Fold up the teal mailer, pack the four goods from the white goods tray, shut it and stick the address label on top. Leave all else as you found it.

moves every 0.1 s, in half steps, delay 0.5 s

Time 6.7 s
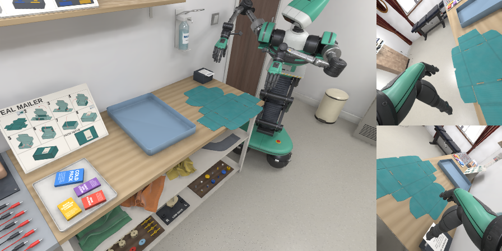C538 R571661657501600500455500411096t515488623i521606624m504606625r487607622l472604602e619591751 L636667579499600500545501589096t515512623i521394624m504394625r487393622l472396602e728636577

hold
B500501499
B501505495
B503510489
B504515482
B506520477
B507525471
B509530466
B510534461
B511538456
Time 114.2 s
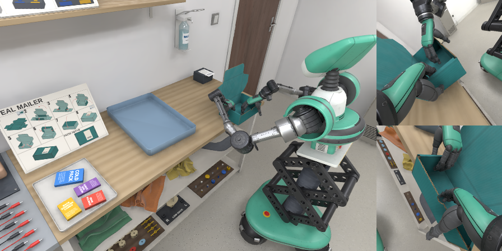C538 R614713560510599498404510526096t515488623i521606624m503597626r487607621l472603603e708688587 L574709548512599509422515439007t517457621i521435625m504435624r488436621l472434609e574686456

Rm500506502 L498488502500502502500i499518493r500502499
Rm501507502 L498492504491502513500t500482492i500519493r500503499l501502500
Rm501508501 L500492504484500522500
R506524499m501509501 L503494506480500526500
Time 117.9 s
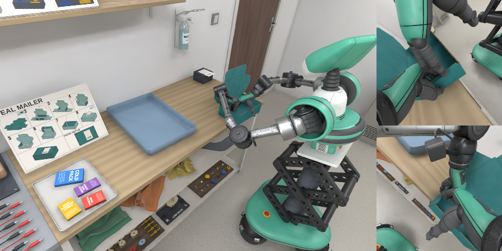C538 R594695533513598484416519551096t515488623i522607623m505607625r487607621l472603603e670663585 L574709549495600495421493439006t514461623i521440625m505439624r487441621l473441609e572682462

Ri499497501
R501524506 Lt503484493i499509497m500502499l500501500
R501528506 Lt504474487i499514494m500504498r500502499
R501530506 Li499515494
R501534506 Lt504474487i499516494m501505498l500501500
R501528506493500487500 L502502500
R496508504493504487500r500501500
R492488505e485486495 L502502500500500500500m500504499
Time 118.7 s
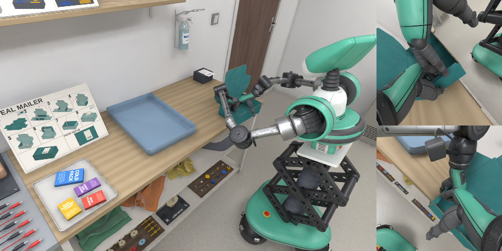C538 R594695533512598484416519551096t515488623i521606624m504607625r488607622l472603603e670664585 L574709549494600495421493439005t515460623i521440625m504440624r487441621l473441609e572682462

R491470507493504489500r499500500e486464499
R502458520497502494500i499500500e501456512 L504500500
R525460546502494500500i500502499e535468531
R549474572506488501500m499503498r500502499e567486546 L500500502
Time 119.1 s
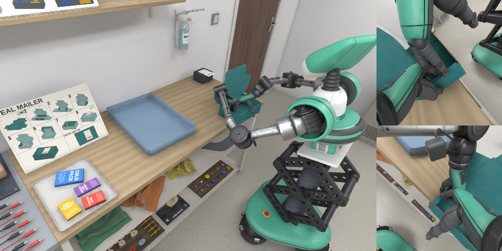C538 R594695533511598484416518551096t515488623i521605624m504606625r488607622l472603603e670664585 L574709549494600495421493439004t515460623i521440625m504440624r487441621l473443609e572682462

R563480590508484503500i501502499m498505498e590494554 L487500513
R564486598511486505500t500504501i501498500m497500499r500496500l500496502e599496551 L476502524
R556492597511488505500t500509502i501493500m499489501r500490500l500492504 L471502531
R540496599508498503500t500510501i500492499m500488501r500488500l500490505 L469500529
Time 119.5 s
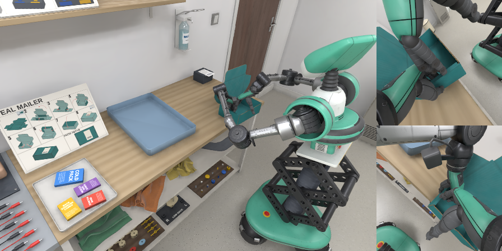C538 R593690534516597482418523553096t515488623i520603625m505606626r488605622l472603603e669658585 L574709549495600494422493438004t515459623i521440625m504440624r487441621l473443609e572682462

R524502604506508503500t500511500m500489500r500489500l500495502 L471500529502500502500
R511506609507516505500t500510500i500494499m500489500r500490500l500495502 L471500529
R501508612507520507500t500506500i500498500m500497500r500494500l500498501 L471500529
R499510613507522507500t500501500i500498500m500499500r500499500l500498501 L471500529
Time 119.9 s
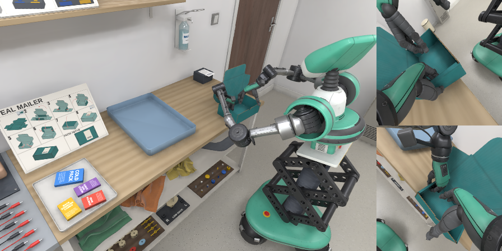C538 R604686550514598489413518546096t515489623i521600626m504608624r487606622l472602603e685656595 L572709552495600494421492439004t515459623i521440625m504440624r487441621l473443609e572681465

R497510613507524507500t499500500i500499500m500499500r500499500e532496503 L469500529
R497508611507524507500t500511500i500493500m500495500 L469500529
R497508611507524507500t500500499i500498500m500499500r500499500 L469500529
R497510595505522508500t500502500i500498500m500499500r500499500 L471502529t505475488r501503499
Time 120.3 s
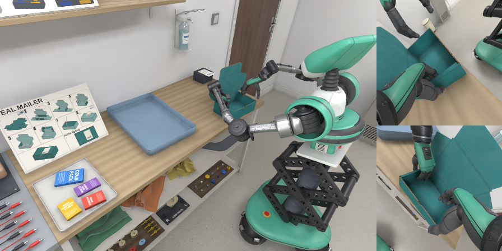C538 R610686572510599494414512550075t515502625i521591625m504592625r487592622l473592608e701656600 L565709558495600495421493439004t515459623i521440625m504440624r487441621l472442610e573678472

R499506554t500496500i500502500m500499500 L471500531
R500502516502504502500 L474500527500500502500
L485500514
hold
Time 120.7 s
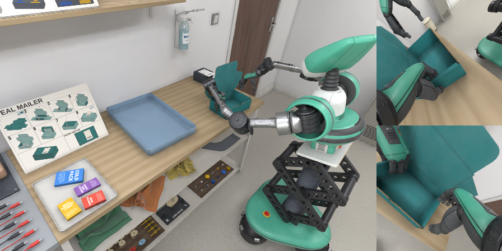C538 R609687595504600497423506564067t515506625i521587625m504589625r488589622l473590609e708656600 L559709564495600495421493439004t515459623i521440625m504440624r487441621l472442610e574673480

hold
hold
hold
hold
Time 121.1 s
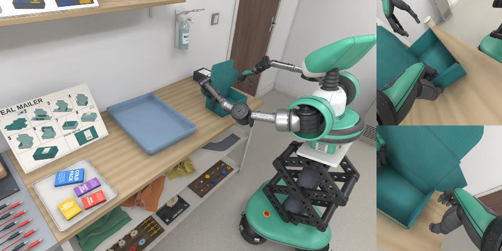C538 R609689608501600498430502571066t515507625i521587625m504588625r488588622l473590609e710657600 L553709570495600495421493439004t515459623i521440625m504440624r488441621l473442610e577666490

L502500500
R502500498
hold
hold
hold
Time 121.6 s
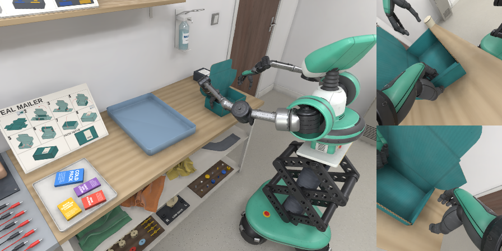C538 R608689608501600499430501571066t515506625i521587625m504587625r488588622l473590609e709657600 L553709570494600495421492439004t515459623i521440625m504440624r488441621l473442609e577665491

L500502500500496500500t505477489i499515494m500504498r500502499
L500502500500490500500t504481492i499513496m500502499
L500504500500488500500t504483493i500511496r500501500
L500506500500488502500t503488496i500508498m500501500
Lt501495499i500503499r500501500
Lt500500499i499499500m500499500r500500499l500499500
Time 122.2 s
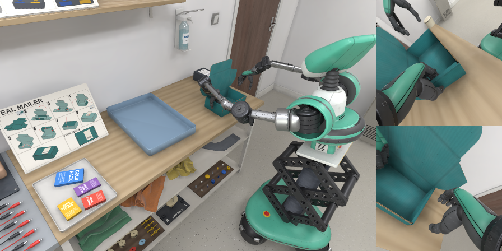C538 R609689608501600499430501571066t515506625i521587625m504587625r488588622l473590609e710657600 L553709570494600495421492439004t515459623i521440625m504440624r488441621l473442609e577665490

Lt500500499i499498500r500499500
Lt501501499i500497500m500498500r500498500l500498500
Lt500501500i500497500m500497500r500497500l500497500
R500498500 Lt500507500i500494500m500494500r500494500l500493500
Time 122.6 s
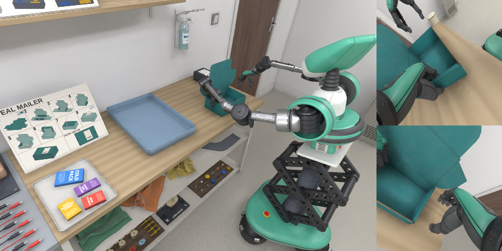C538 R609689608501600499430501571066t515506625i521587625m504587625r488588622l473590609e710657600 L553709570494600495426492433005t515461623i521441625m504440624r487440621l473442610e576667488

Lt500514501i500490500m500489501r500490500l500490500
Lt500513501i500493500m500491501l501492500
Lt500509501i500496500m500496501l500492500
Li500499500
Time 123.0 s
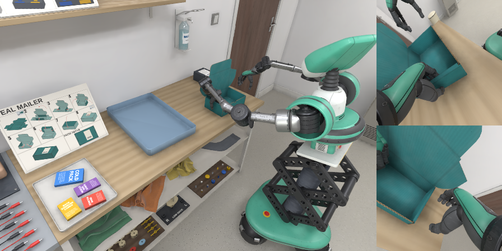C538 R609689608501600499430502571066t515506625i521587625m504587625r488588622l473590609e710657600 L553710570494600495426492433009t515463623i521438625m504438624r487439621l473440610e576668488

hold
L502492500
L507466493
L515436486
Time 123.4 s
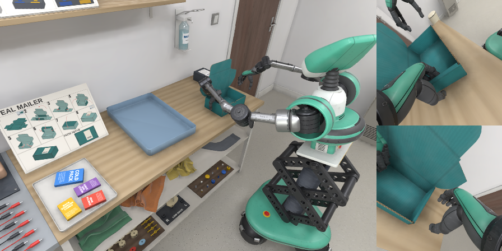C538 R609689608501600499430501571066t515506625i521587625m504587625r488588622l473590609e710657600 L553710570494600495426492433031t515475624i521429625m504428625r487429621l473430610e576668488

L518422480500498500500e479488474
L516422480500496498500t500503500i500497500m500498500r500497500l500497500e482486476
L510438483500486498500t500508500i500492500m500492500r500492500l500492500e483492473
L505458487502474498500t500514500i500487500m500487500r500487500l500487500
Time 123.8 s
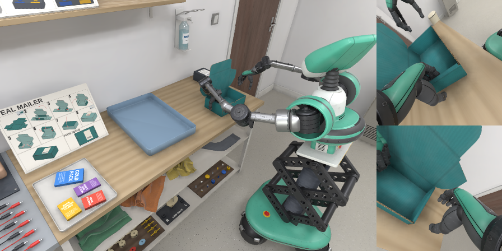C538 R609689608501600499430502571066t515506625i521587625m504587625r488588622l473590609e710657600 L553709570494600495426492433033t515477624i521429625m504429625r487428621l473426610e576668488

L497478488502462500500t500517500i500484500m500484500r500485501l500485498
L491492491504452500500t500518500i500483500m500483500r500484500l500485496
L489498491504448498500t500516500i500485500m500484500r500486500l499487495
L487500491504446498500r500489500
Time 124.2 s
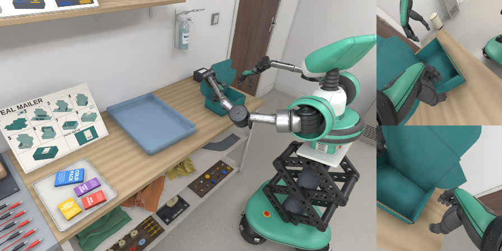C538 R609689608501600499430501571066t515506625i521587625m504587625r488588622l473590609e710657600 L556693567494600495428493431036t515479624i521427625m504428625r487427621l473425610e573666483

L487500491504446500500i500495500
L489500491504446500500r500497500
L489498491504446500500
L489500491504446500500
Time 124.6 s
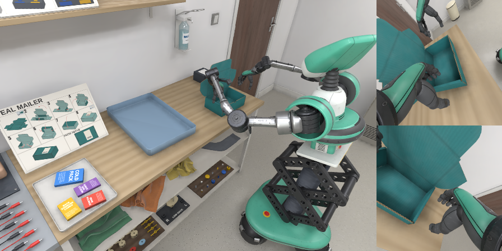C538 R609689608501600499430501571066t515506625i521587625m504587625r488588622l473590609e710657600 L555689565496600496451495413075t515498625i521408626m504408626r487408622l473406607e570668475

L489500491504446500500
L489498491504450498500
L493498495502468498500
L496500498500488500500
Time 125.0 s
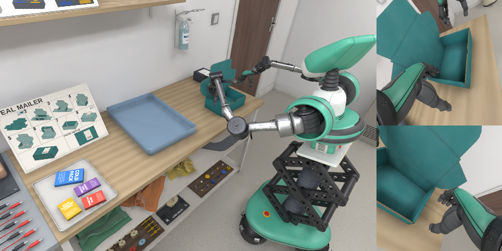C538 R609689608501600499430502571066t515506625i521587625m504587625r488588622l473590609e710657600 L553689563498600498487498401091t515506624i521400626m504400626r487400622l472400605e569672467

L500500500
hold
hold
B500503500
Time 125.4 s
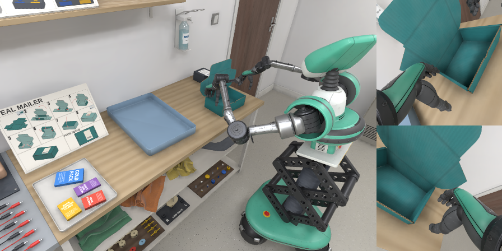C538 R609689608501600499430502571066t515506625i521587625m504587625r488588622l473590609e710657600 L550689561500600500523500403091t515506624i521400626m504400626r487399622l472400605e568675461

B501507500
B501514500
B501519500
B501525500
B502530500
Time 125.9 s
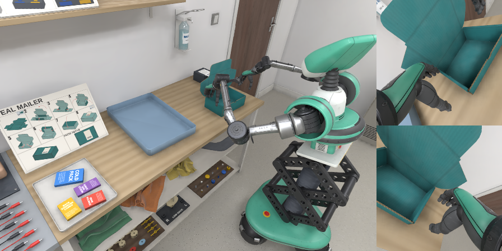C538 R609689608501600499430501571066t515506625i521587625m504587625r488588622l473590609e710657600 L550689561500600500525500403091t515506624i521400626m504400626r487399622l472400605e568675461

B503536500
B503541500
B503546501
B503550501
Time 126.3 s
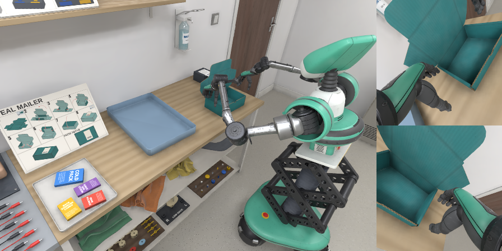C538 R605689605501600499430502571066t515506625i521587625m504587625r488588622l473590609e706657597 L547689558500600500525500403091t515506624i521400626m504400626r487399622l472400605e565675458

B504555500
B504559500
B504562500
B504565501
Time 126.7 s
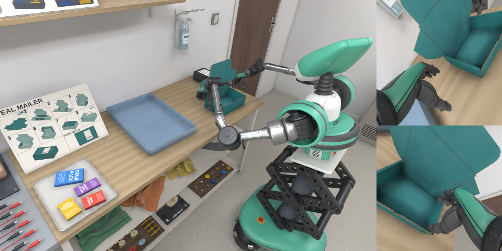C538 R594689595501600499430501571066t515506625i521587625m504587625r488588622l473590609e695657588 L536689549500600500525500403091t515506624i521400626m504400626r487399622l472400605e554675448

B505569501
B505572501
B505573500
B505575500
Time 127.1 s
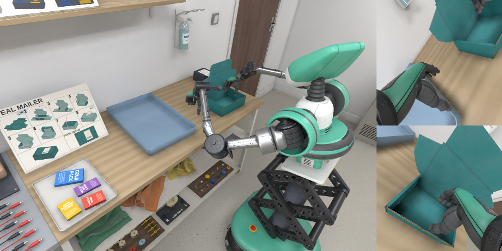C538 R577689580501600499430501571066t515506625i521587625m504587625r488588622l473590609e678657573 L519689534500600500525500403091t515506624i521400626m504400626r487399622l472400605e537675434

B505576501
B505577501
B506578501
B506578500
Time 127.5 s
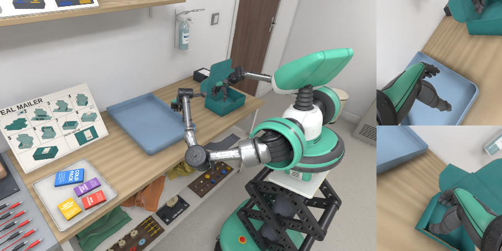C538 R556689561501600499429501571066t515506625i521587625m504587625r488588622l473590609e657657554 L498689515500600500526500403091t515506624i521400626m504400626r487399622l472400605e516675415

B505578500
B505577500
B505576501
B505573501
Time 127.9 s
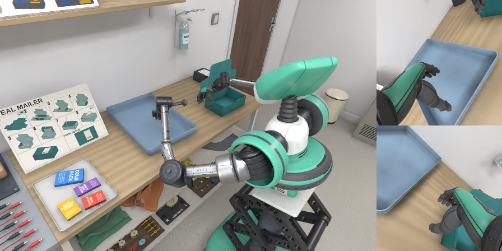C538 R532689540501600499429501571066t515506625i521587625m504587625r488588622l473590609e633657534 L474689493500600500526500403091t515506624i521400626m504400626r487399622l472400605e493675394

B505571501
B505569500
B505567500
B504563501
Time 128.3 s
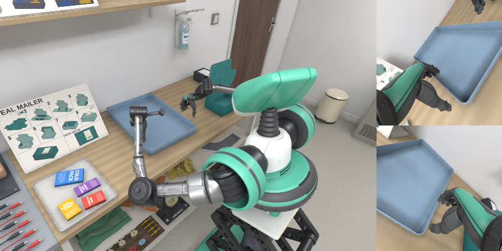C538 R507689519501600499429502571066t515506625i521587625m504587625r488588622l473590609e608657512 L449689472500600500526500403091t515506624i521400626m504400626r487399622l472400605e468675372

B504559501
B504555501
B504552500
B503547500
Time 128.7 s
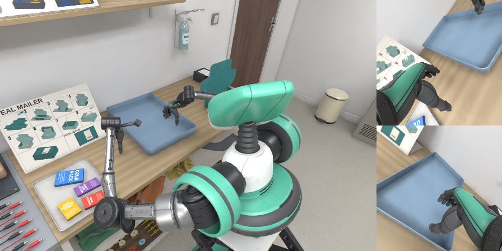C538 R485689499501600499429502570066t515506625i521587625m504587625r488588622l473590609e586657492 L427689452500600500526500403091t515506624i521400626m504400626r487399622l472400605e446675352

B502542500
B502537500
B502532500
B502526500
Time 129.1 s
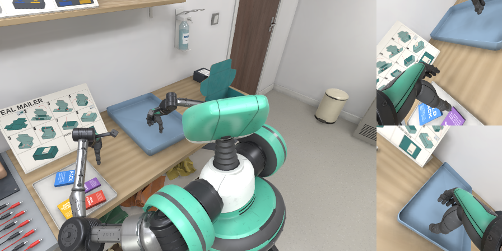C538 R466689482501600499429501570066t515506625i521587625m504587625r488588622l473590609e567657476 L408689435500600500526500403091t515506624i521400626m504400626r487399622l472400605e427675335

B502520501
B501515500
B501509500
hold
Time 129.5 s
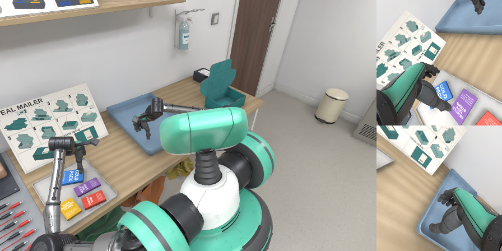C538 R452689470501600499429501570066t515506625i521587625m504587625r488588622l473590609e553657464 L394689423500600500526500403091t515506624i521400626m504400626r487399622l472400605e414675323

hold
hold
hold
hold
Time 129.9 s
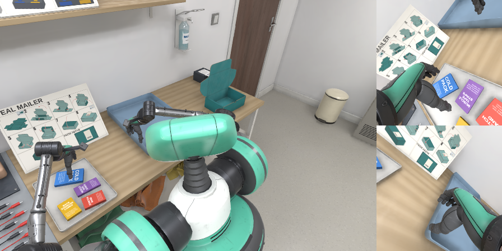C538 R445689464501600499429502570066t515506625i521587625m504587625r488588622l473590609e546657458 L387689417500600500526500404091t515506624i521400626m504400626r487399622l472400605e407675317

hold
hold
hold
L485526514
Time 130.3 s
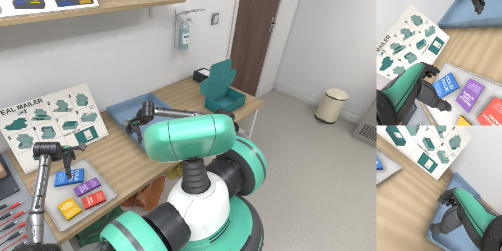C538 R445689464501600499429502570066t515506625i521587625m504587625r488588622l473590609e546657457 L387689416500600500526500403091t515506624i521400626m504400626r487399622l472400605e406675317

L470554527
L465572534
L467570531
L476568522
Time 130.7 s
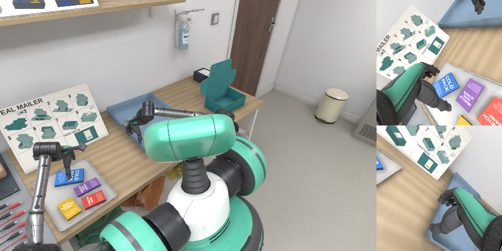C538 R445689463501600499429502570066t515506625i521587625m504587625r488588622l473590609e546657457 L387689416500600500526500403091t515506624i521400626m504400626r487399622l472400605e406675316

L485564512
L494552505
L496538502
L500522502
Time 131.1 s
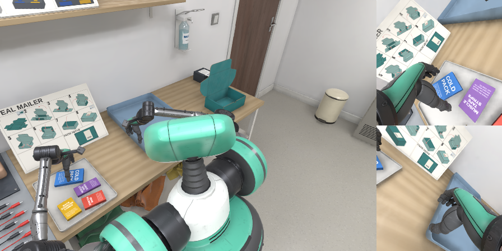C538 R445689464501600499429502570066t515506625i521587625m504587625r488588622l473590609e546657457 L381700422500600500526500403091t515506624i521400626m504400626r487399622l472400605e408677320

hold
Lm500499500
Lt500497500i500502500m500503500r500502500l500497498
Lt500492500i500508500m500508500r500508500l500501500
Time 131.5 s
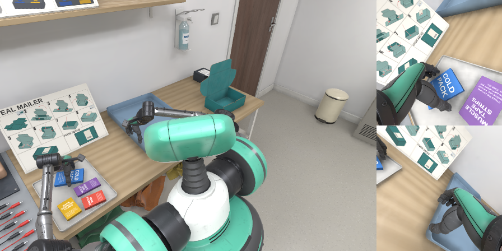C538 R445689463501600499429501570066t515506625i521587625m504587625r488588622l473590609e546657457 L378712424500600500526500403091t515506624i521400626m504400626r487399622l472400605e410680322

Lt500488500i500511500m500512500r500511500l500503502
Lt500489500i500510500m500513501r500511500l500503502
Lt500499500i500498500m500500501r500503500l500504502
Lt500497500i500499500m500497500l501507503
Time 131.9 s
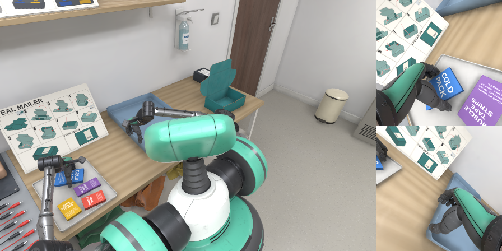C538 R445689463501600499429501570066t515506625i521587625m504587625r488588622l473590609e546657457 L378713424499600501526501404090t515506624i521400626m504401625r487399622l472400605e411681322

Lt500492501i500501501m500498500r501500500
L500504498t500491501i500504500m501500500r500501500
L500498498t500489500i500506500m500504500l500503501
L500472498l500503501
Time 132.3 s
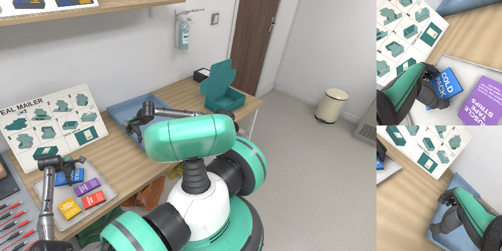C538 R445689463501600499429501570066t515506625i521587625m504587625r488588622l473590609e546657457 L378713425499600501526501404072t515497624i521410626m504409625r487410622l472402605e411681322

R495500494 L497444492498498498500i500506500
R470502463500502500500 L489432473500494500500
R443506429500504500500 L483440447500490500500l500501500
R425510409502506500500 L472454420500486500500
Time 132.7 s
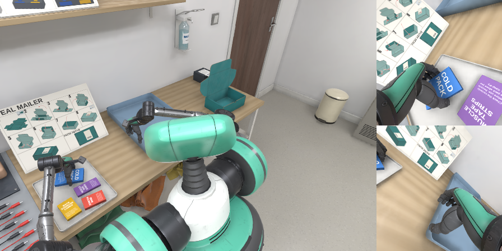C538 R445689463501600499429501570066t515506625i521587625m504587625r488588622l473590609e546657457 L378713424499600501526501404072t515495625i521408626m504408625r487409622l473408608e411681322

R421510407502506502500e405504475 L464464401500484500500
R423510409502506502500e405500469 L461470391500484500500
R425508411e406500461 L461470391500482498500e493480406
R425508409500504500500e407502453 L463470391500482498500
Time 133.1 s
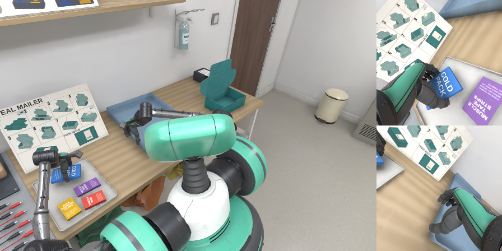C538 R441689459501600498430502571066t515506625i521587625m504587625r488588622l473590609e543657457 L377704421500600500529500404070t515495625i521409625m504409625r487409622l473411609e409678321

R427510411500506502500e410500446 L461468391498482500500
R432514416e418500444 L461470391498482500500
R438518426502504502500e430502445 L464472399500482498500
R448524437e443504447 L478480436
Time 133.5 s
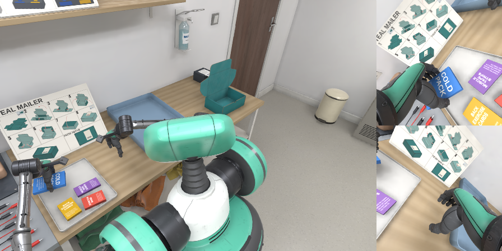C538 R425691440500600500433501574066t515506625i521587625m504587625r488588622l473590609e524658452 L370696401499600501539501408070t515495625i521409625m504409625r487409622l473411609e406677305

R457530446 L493492475498496500500
R461536456
R468536463
R482524478
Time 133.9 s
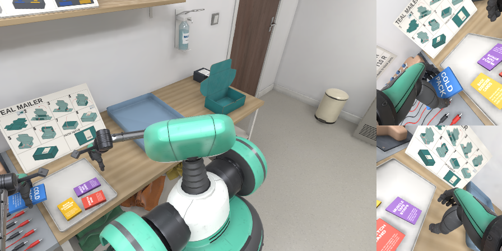C538 R410694423500600500435500576066t515506625i521587625m504587625r488588622l473590609e505659442 L362691378499600500551501414070t515495625i521409625m504409625r487409622l473411609e407671287

hold
hold
R502498500
R502504500
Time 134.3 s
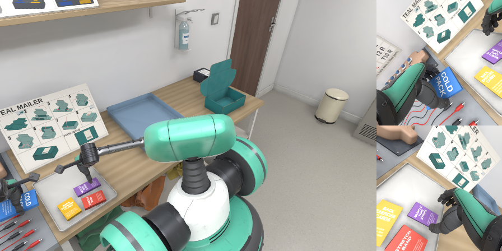C538 R401701412500600500436500577066t515506625i521587625m504587625r488588622l473590609e495660431 L360689373500600500554500416070t515495625i521409625m504409625r487409622l473411609e408668280

R502530496
R501554494500498500500
R501558494500496500500
R502546496t500502500i500497500m500497500r500497500l500498500
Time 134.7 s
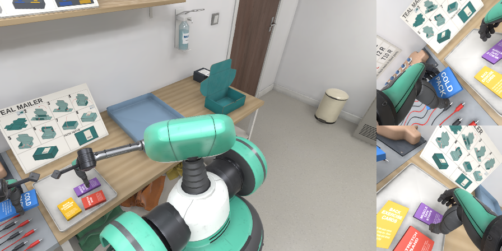C538 R399703410500600500436500577066t515506625i521587625m504587625r488588622l473590609e493661428 L360689373500600500554500416070t515495625i521409625m504409625r487409622l473411609e408668280

R502526500t500508500i500491500m500492500r500492500l500493500
Rt500511500i500488500m500488500r500488500l500489500
Rt500511500i500489500m500488500r500488500l500489500
Rt500511500i500495500m500495500r500495500l500496500
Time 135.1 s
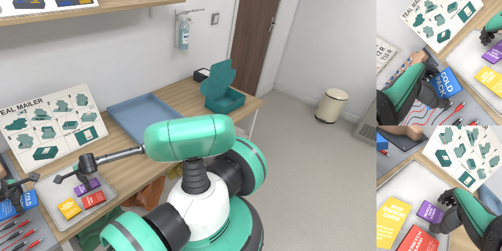C538 R399710409500600500435500576066t515506625i521587625m504587625r488588622l473590609e493664428 L360689373500600500554500416070t515495625i521409625m504409625r487409622l473411609e408668280

Rt500500499i500499500m500501500r500495500l500495500
Rt501505499i500499499m500501499l500496500
Rt501509499i500496499m500499499r500499500
R500496500t501512499m500498499r500499500e498492502
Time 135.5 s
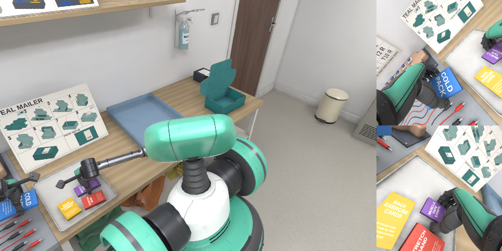C538 R399714409500600500434500575051t515511625i521577625m504578625r488579622l473580609e494667427 L360689373500600500554500416070t515495625i521409625m504409625r487409622l473411609e408668280

R502468502t501513499i500494500m500496500l500499500e497480506
R505436506t500512499m500496500l500497500e499470514
R522420522i500492499m500495500r500497499e515468531
R544424538
R566432560m500496499
